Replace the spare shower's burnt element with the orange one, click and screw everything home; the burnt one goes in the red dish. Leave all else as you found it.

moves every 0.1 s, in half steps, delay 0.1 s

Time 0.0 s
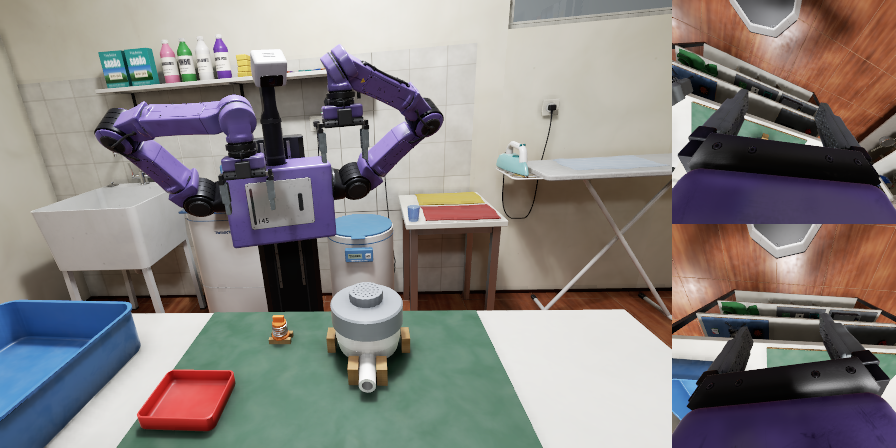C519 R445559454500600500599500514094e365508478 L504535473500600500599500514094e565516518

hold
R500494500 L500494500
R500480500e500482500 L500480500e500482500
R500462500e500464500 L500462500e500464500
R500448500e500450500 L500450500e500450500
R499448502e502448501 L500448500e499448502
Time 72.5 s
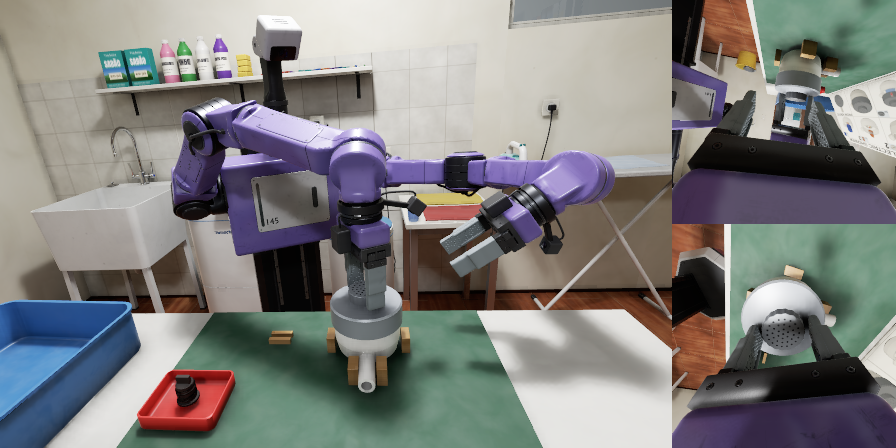C519 R507575374500600500541500409066e440506424 L543564381418557508490500400075e576545459

R498500499500374500500
R500500500500374500500
R500500500500374500500e481522473
R500500500500376500500
R500500500500376500500
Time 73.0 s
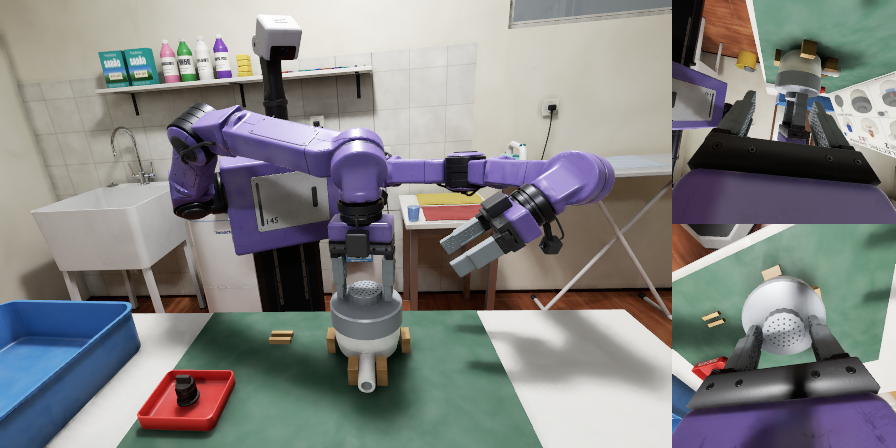C519 R507575374500600500599500485066e435510417 L543564381418557508490500400075e576545459

R500500500500376500500e485524474
R500500500500374500500
R500500500500374500500
R500500500500374500500e487528478
R499500502500374500500
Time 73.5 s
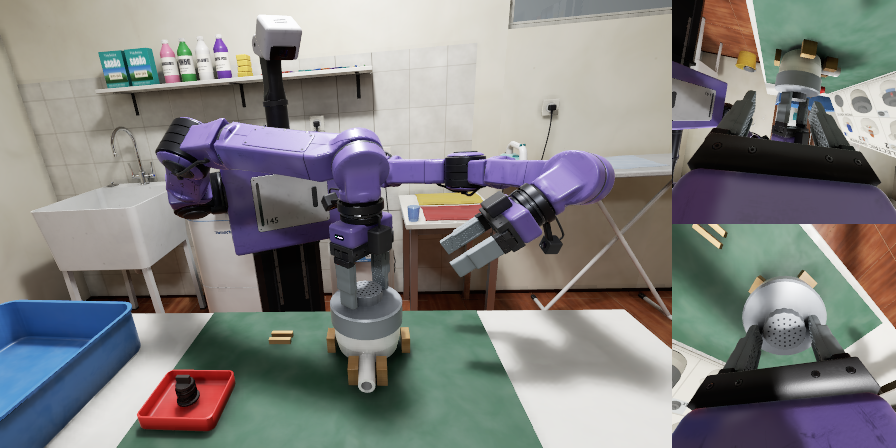C519 R507575374500600500565500576066e432515412 L543564381418557508490500400075e576545459

R499500502500374500500
R500500500500374500500e492534481
R500500500500376500500
R500502500500376500500
R500502500500376500500e495530486
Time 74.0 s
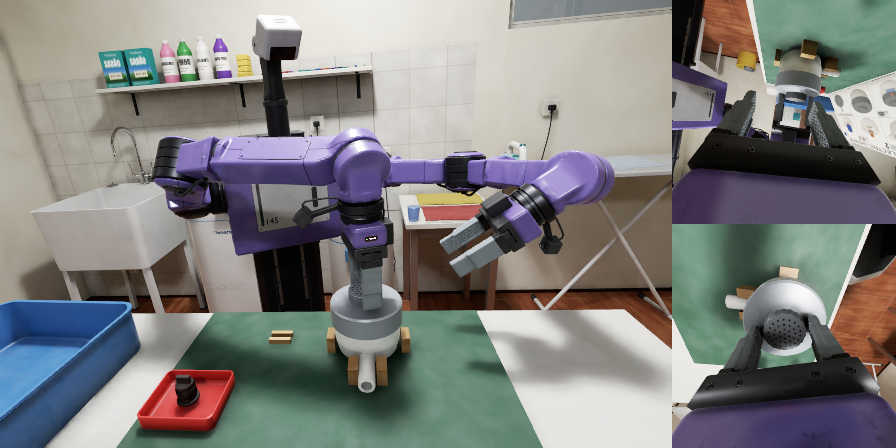C519 R507575374500600500471500596066e429522407 L543564381418557508490500400075e576545459

R500500500498374499500
R500500500498374499500e495534486
R500500500500374500500
R500500500500374500500e503536490
R500500500500374500500
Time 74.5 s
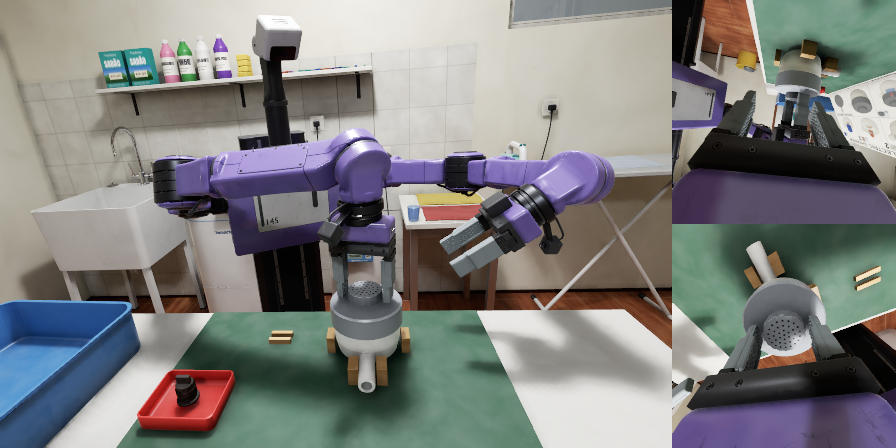C519 R507575374500600500404500526066e429530404 L543564381418557508490500400075e576545459

R499500502500376500500e502536491
R499500502500376500500
R500500500498374499500
R500500500498374499500e508536493
R500500500500374500500
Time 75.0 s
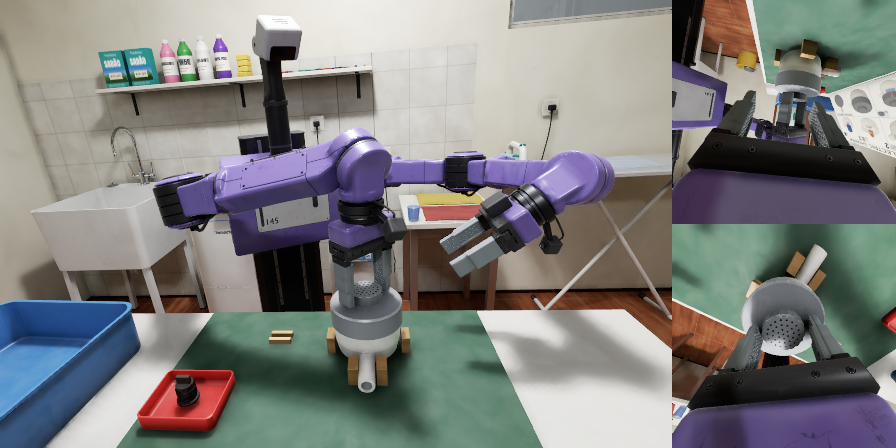C519 R507575374500600500426500432066e429537402 L543564381418557508490500400075e576545459

R500500500500374500500
R500502500500374500500e510532500
R500502500500376500500
R500500500500400500500e513530502
R500500500500442500500
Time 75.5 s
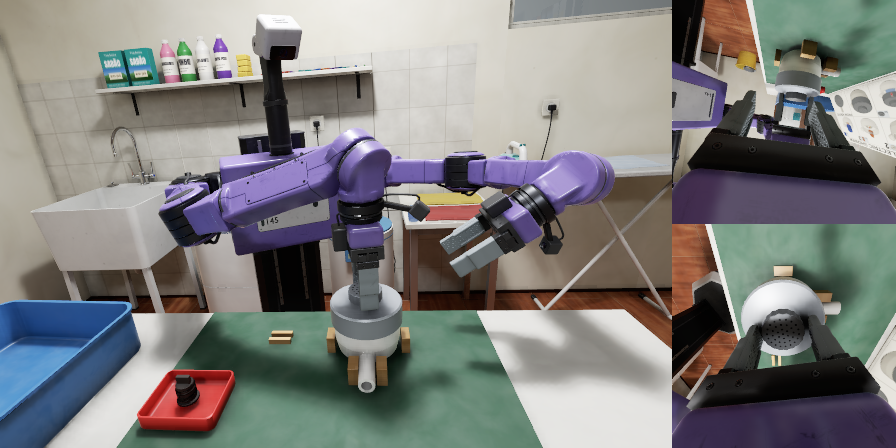C519 R507575374500600500518500402066e431545402 L543564381418557508490500400075e576545459

hold
hold
hold
R499498502500500500493
hold
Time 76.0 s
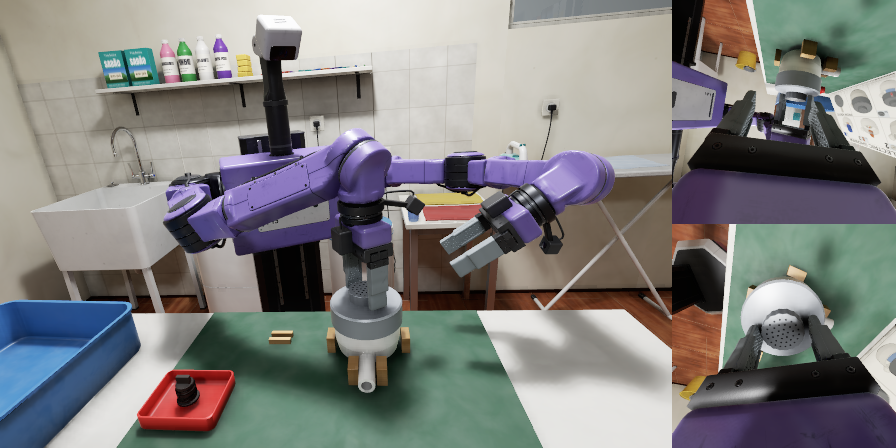C519 R507575374500600500542500409066e432547402 L543564381418557508490500400075e576545459

R500500500500500500493
R500500500
R500500500500500500493
hold
R500500500500500500493
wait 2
R500500500500522500500
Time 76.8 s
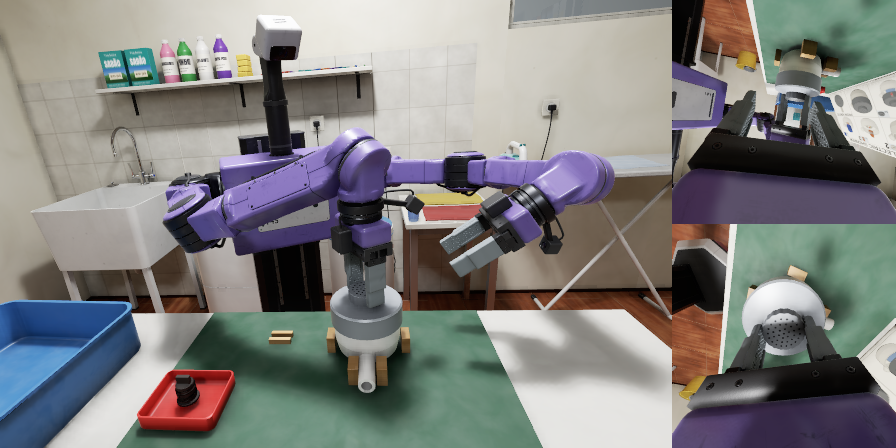C519 R507575374500600500543500410054e432547402 L543564381418557508490500400075e576545459

R500502500500548500500
R500502500500580500500e494482498
R500502500500604500500
R501502498500620500500
R501502498500624500500e492468501
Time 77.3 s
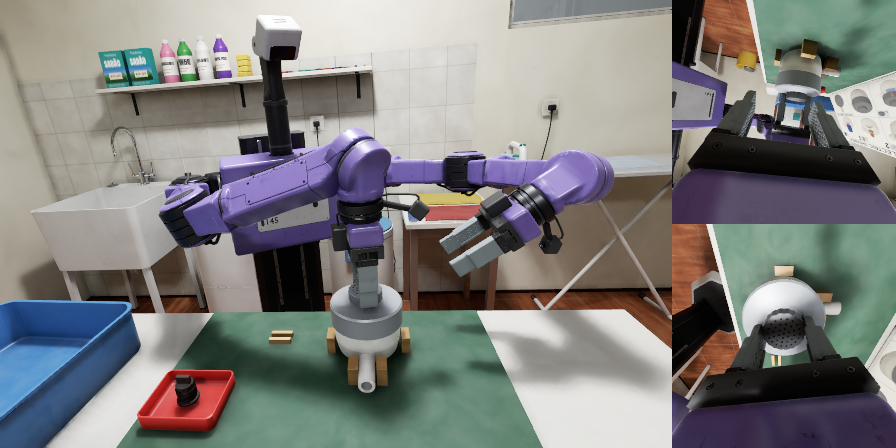C519 R507575374500600500500500400054e431544402 L543564381418557508490500400075e576545459

R501502498500626500500
R501502498500626500500
R500502497500626500500e494466505
R500502497500624500500
R500504497500624500500e496474505
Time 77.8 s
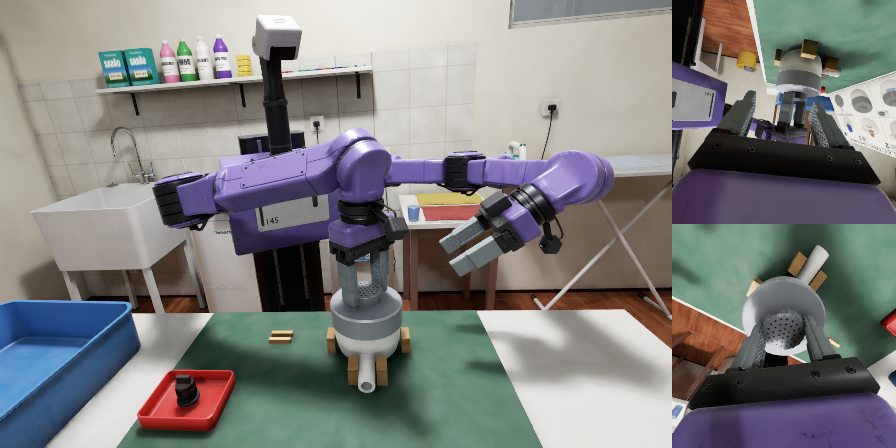C519 R507575374500600500415500447054e429535402 L543564381418557508490500400075e576545459

R500504497500624500500
R500504497500626500500
R500504497500626500500e500470510
R500504497499626502500
R500504497499624502500
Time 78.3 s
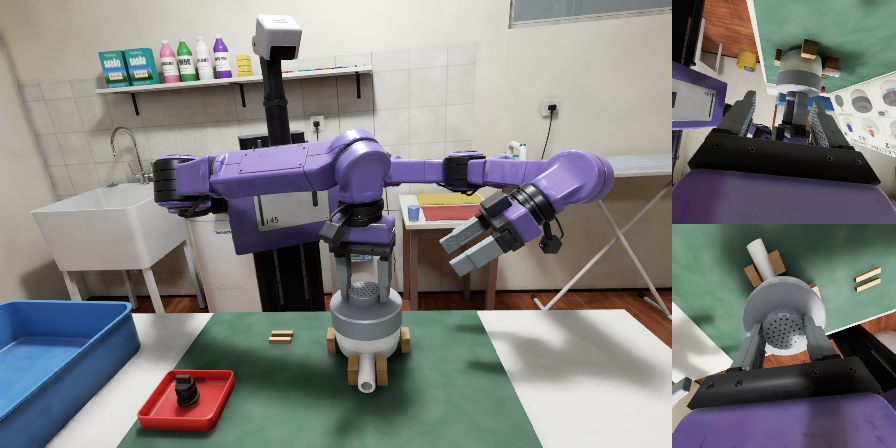C519 R507575374500600501410500543054e429528404 L543564381418557508490500400075e576545459

R498504499499624502500e503472512
R498504499499624502500
R498504499499624502500
R498504499500624500500e508472516
R498504499500626500500
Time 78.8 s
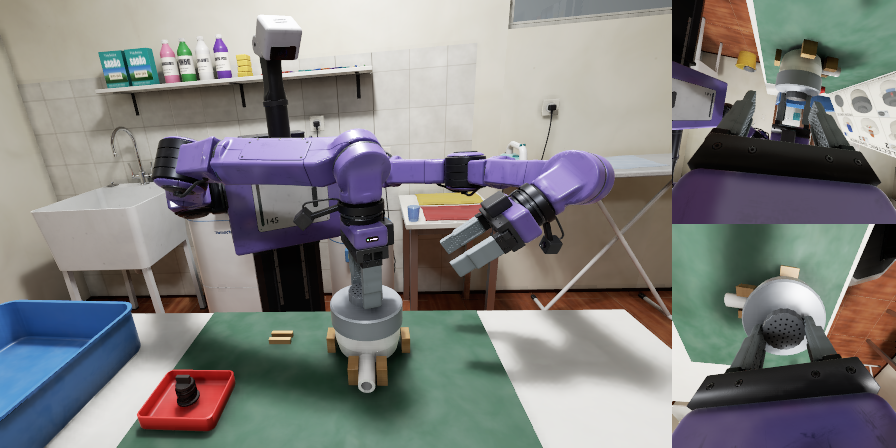C519 R507575374501600500488500599054e430521408 L543564381418557508490500400075e576545459

R498504499500626500500
R498506499502624501500e513476520
R498506499500624503500
R498506499502624501500
R498506499500626500500e514478521
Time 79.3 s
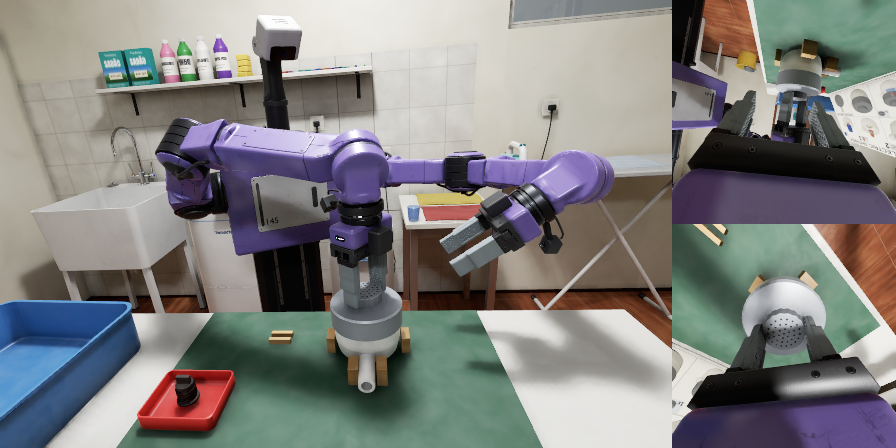C519 R507575374501600500577500563054e432515412 L543564381418557508490500400075e576545459

R498506499500626500500
R500506500499624502500
R500506500500624500500
R500506500500620500500e518484523
R500506500499600502500
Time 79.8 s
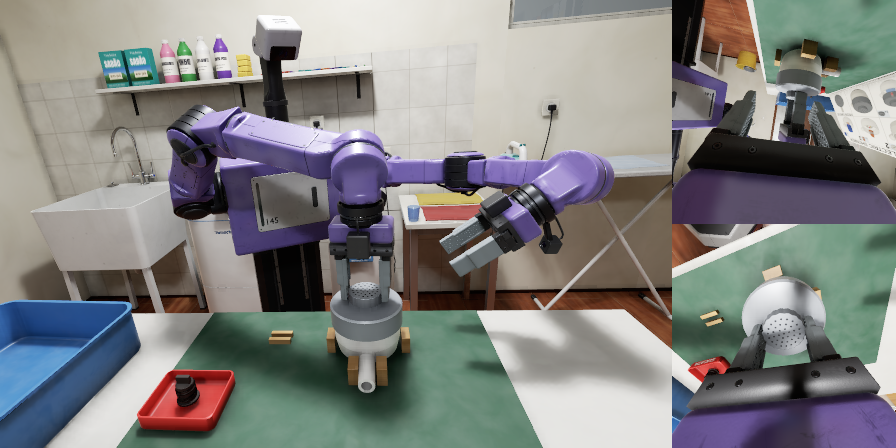C519 R507575374500600500595500468054e436509418 L543564381418557508490500400075e576545459

R500506500499574502500
R500506500499550502500
R500506500500536500500
R500506500500530500500
R500506500500526500500
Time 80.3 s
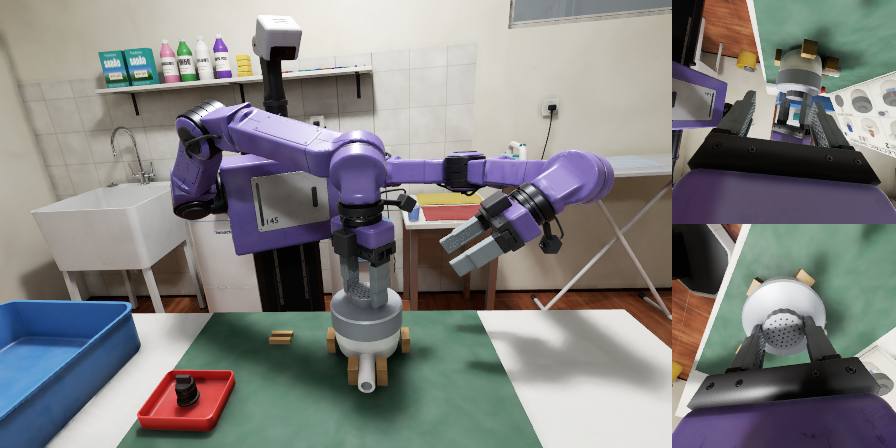C519 R507575374500600500562500421054e439508422 L543564381418557508490500400075e576545459

R500506500500522500500
R500506500500516500500
R500504500500512500500
R498500499500500500500
hold
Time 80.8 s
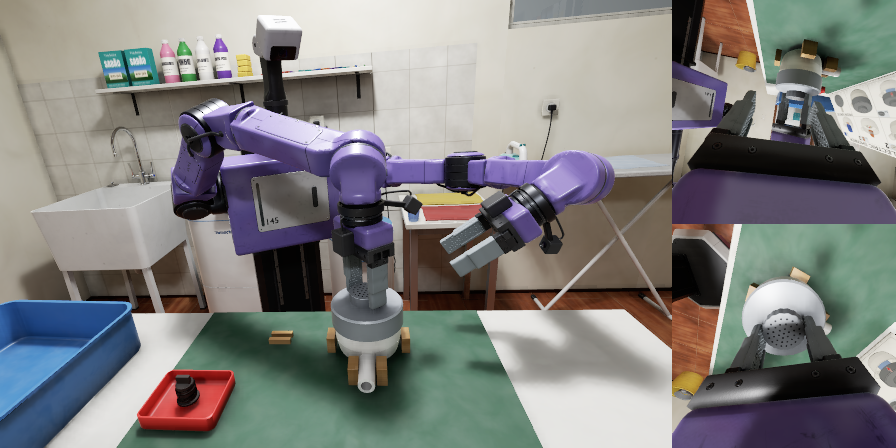C519 R507575374501600500550500413054e439507423 L543564381418557508490500400075e576545459

hold
hold
hold
R500500500499498502521
hold
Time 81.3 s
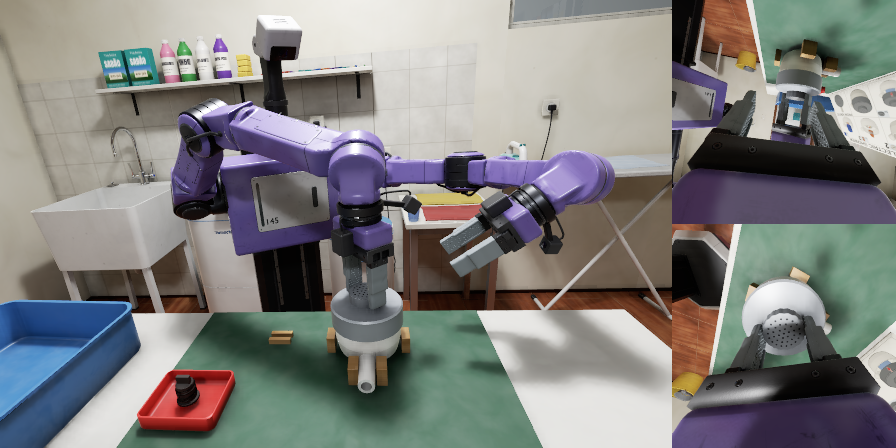C519 R507575374501600500551500414054e439507423 L543564381418557508490500400075e576545459

hold
hold
R500498503500498500519
R499472502
R495442504
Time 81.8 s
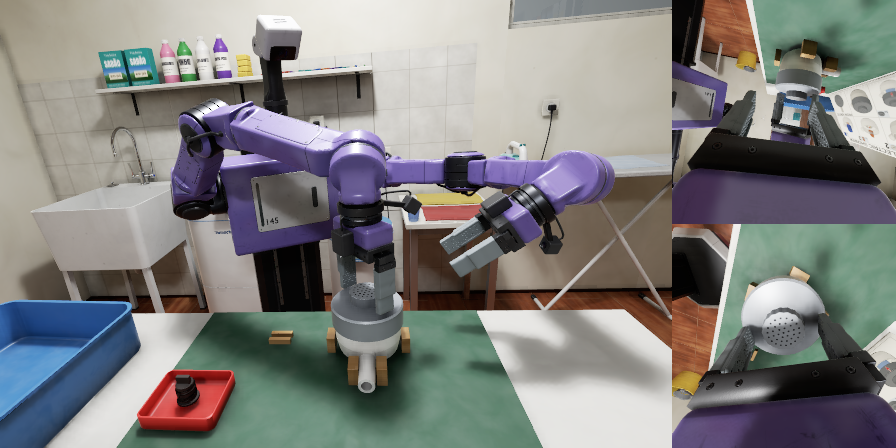C519 R507575374500600500551500414094e439507423 L543564381418557508490500400075e576545459

R482418514
R463414529
R441420548
R423430562e418426546
R414434570e409430551
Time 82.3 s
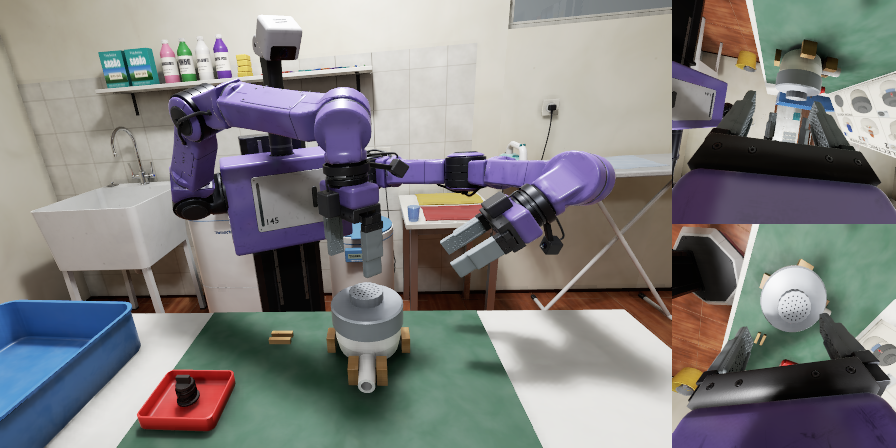C519 R501559378501600499552499414094e433498428 L543564381418557508490500400075e576545459

R415440569e410442552
R440458550
R471480525
hold
hold
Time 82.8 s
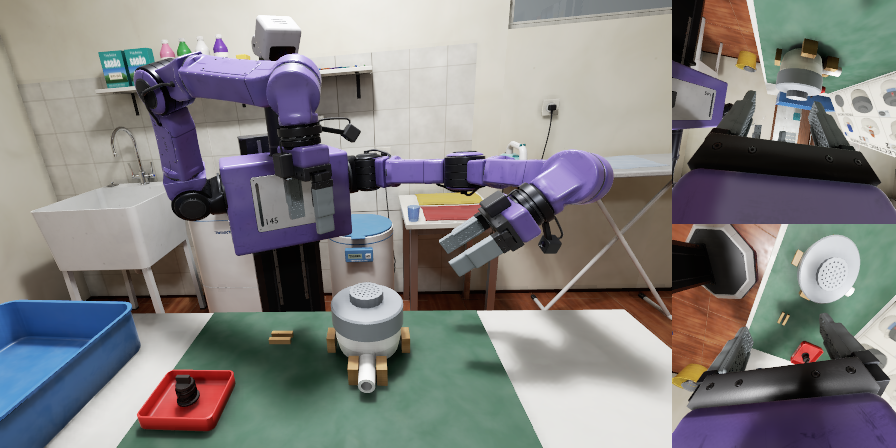C519 R486548391501600499552499414094e416486438 L542564381418557508490500400075e576545459

hold
hold
hold
hold
hold
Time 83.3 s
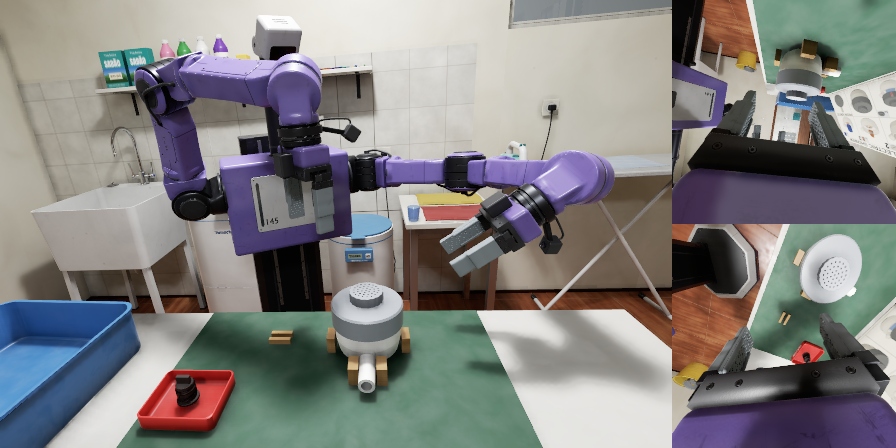C519 R486548391501600500552499414094e416486438 L543564381418557508490500400075e576545459

hold
hold
hold
hold
hold
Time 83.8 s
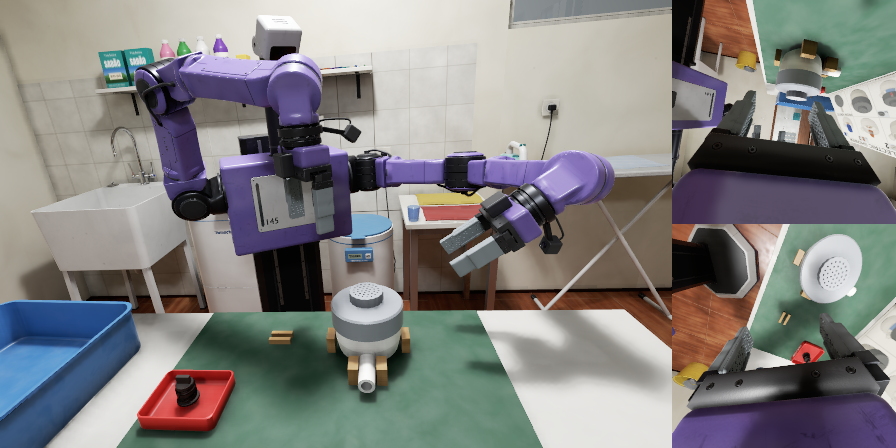C519 R486548391501600500552500414094e416486438 L543564381418557508490500400075e576545459

hold
hold
hold
hold
hold
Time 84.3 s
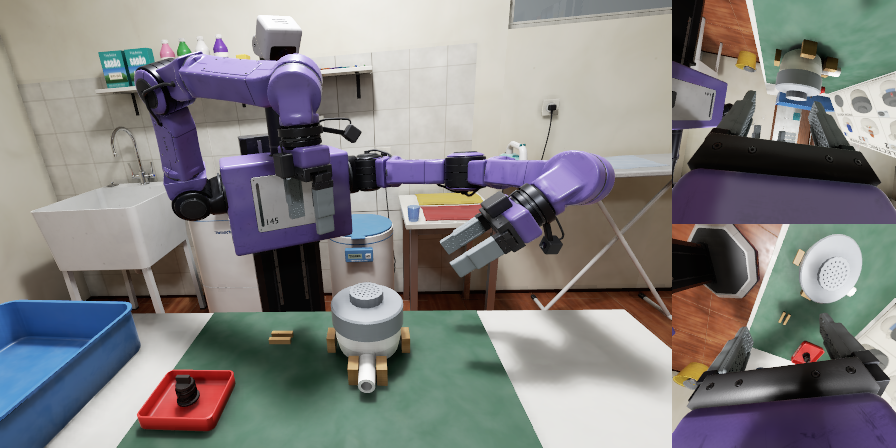C519 R486548391501600500552500414094e416486438 L543564381418557508490500400075e576545459

done
